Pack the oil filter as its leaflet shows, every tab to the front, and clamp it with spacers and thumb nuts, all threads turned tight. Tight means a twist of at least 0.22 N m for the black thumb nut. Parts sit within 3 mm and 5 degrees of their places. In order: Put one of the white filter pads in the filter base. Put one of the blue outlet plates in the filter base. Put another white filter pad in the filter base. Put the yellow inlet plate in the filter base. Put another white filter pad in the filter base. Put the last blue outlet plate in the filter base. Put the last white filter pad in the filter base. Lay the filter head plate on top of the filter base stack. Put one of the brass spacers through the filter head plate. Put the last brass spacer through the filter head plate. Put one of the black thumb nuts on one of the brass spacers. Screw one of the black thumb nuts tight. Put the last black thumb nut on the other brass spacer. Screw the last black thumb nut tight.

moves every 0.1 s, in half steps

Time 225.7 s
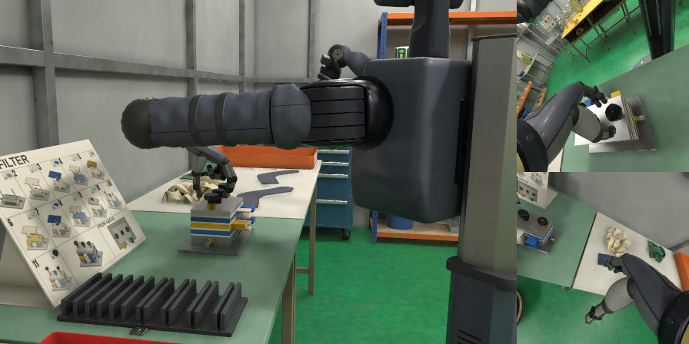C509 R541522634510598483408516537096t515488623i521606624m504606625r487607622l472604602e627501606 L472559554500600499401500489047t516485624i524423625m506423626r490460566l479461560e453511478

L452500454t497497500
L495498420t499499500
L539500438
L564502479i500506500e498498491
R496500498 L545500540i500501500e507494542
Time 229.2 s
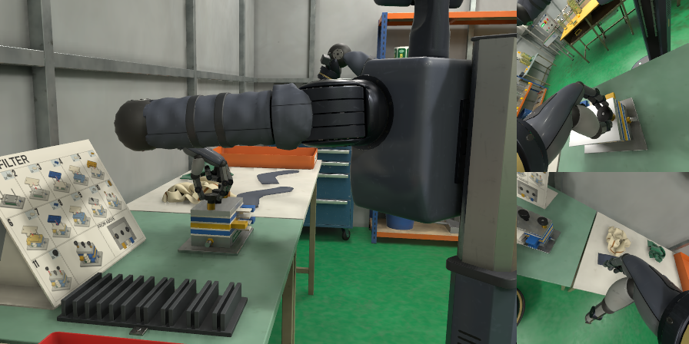C509 R541521633510598483408516537096t515488623i521606624m504606625r487607622l472604602e627501606 L473559549500600500401500489026t514474624i524433625m505431625r490460563l479461556e452511472

Lt506460481i497524492m500521491r500500497
Lr500500497l500500498
Lt506459481r500500497l500500498
Ll500500498
L502498499r500499497l500499498
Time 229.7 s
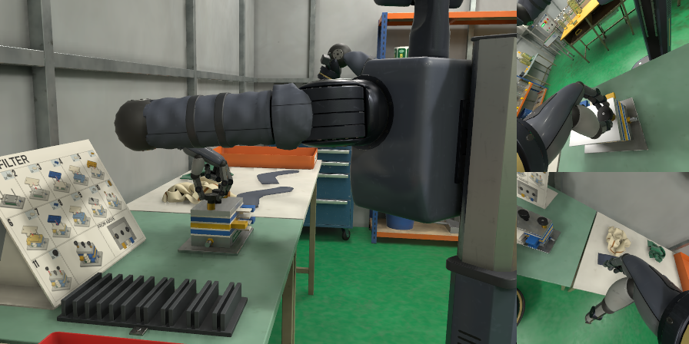C509 R541521633510598483408516537096t515488623i521606624m504606625r487607622l472604602e627501606 L473559549500600500401500489026t515474624i525434626m506432625r491460559l479460553e452511473

L502498499498500501500
L503498500498518501500
L502498499500550500500r499499499l500499499
L502498499500572500500
L502498499500580500500e522492568
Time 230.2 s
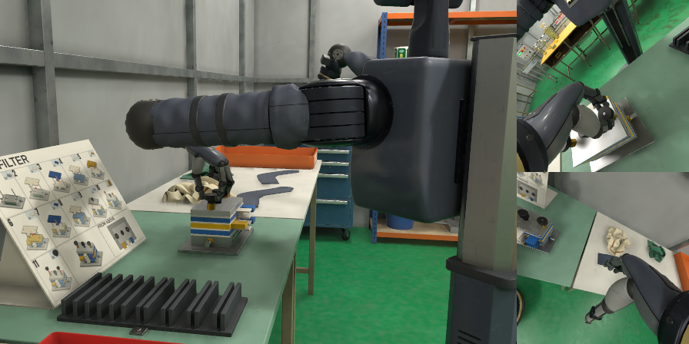C509 R541522633510598483408516537096t515488623i521606624m504606625r487607622l472604602e627501606 L474559550500600500404500528025t521474625i525434626m505433625r490458556l478459551e454511481

L500498497500580500500t500459481m500518492r500498499e522480563
Re500502500 L500498497498580501500e523464557
Re500500500 L499496496498562501500t495459481e518460542
L499496496499530498500
L499498496500508500500t493459481i496523491
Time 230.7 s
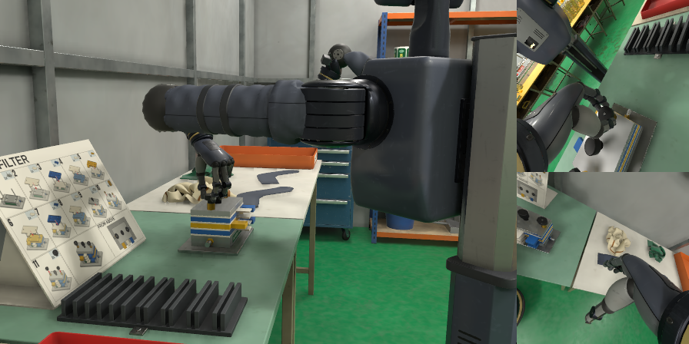C509 R542522633510598483408516537096t515488623i521606624m504606625r487607622l472604602e627501606 L474559549500600499430501571024t523474624i524434626m505435625r490457556l478459551e459504493

hold
Lt492460481
hold
Lt492459481e501492502
L500500497500520500500e508468512
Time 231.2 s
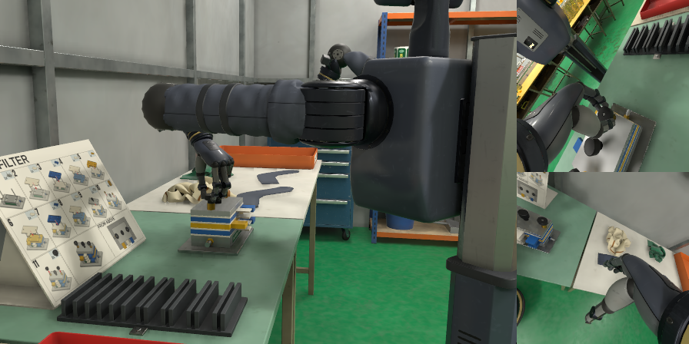C509 R541522633510598483408516537096t515488623i521606624m504606625r487607622l472604602e627501606 L473559549500600499431500572024t521474624i523434626m505434625r490457556l478459551e459504493

L500500497500558500500t491459481e520450533
L502500499499564498500e523456533
L502500499499534498500
Lt490459481i498522492
hold
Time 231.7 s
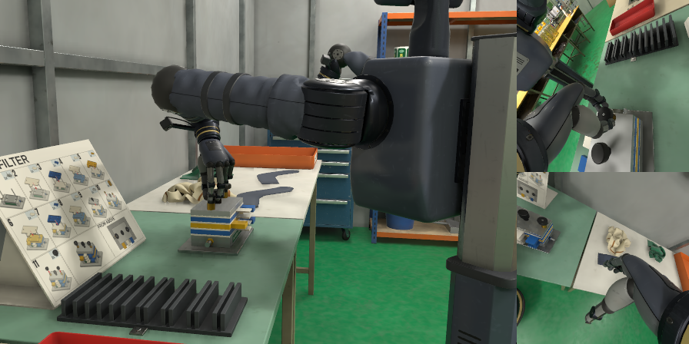C509 R541521633510598483408516537096t515488623i521606624m504606625r487607622l472604602e627501606 L473559549500600499458501591024t520474625i523434626m505434625r490457556l478459551e462496498

Lt489459481
L502500499500502500500t496479494i499511497m501509497
Lt501500500i499500500m500501500
Lt501501500i500498500m500499500
L502500499t500502500i500497500m500498500
